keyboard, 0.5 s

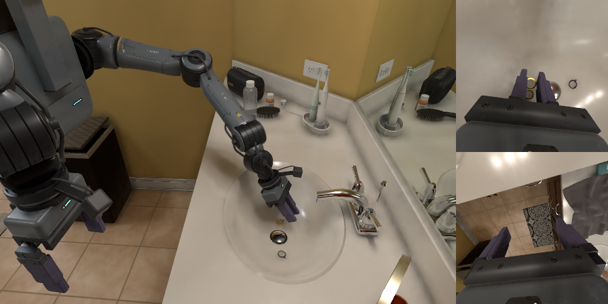R -244 374 270, 1 100 0, -15 0 -99, 94. L 178 676 608, 51 82 -25, -45 0 -90, 22. Base. Camera 1515, -2 58 81, 100 3 0

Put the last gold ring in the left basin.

L> d4 f30 s6 z11
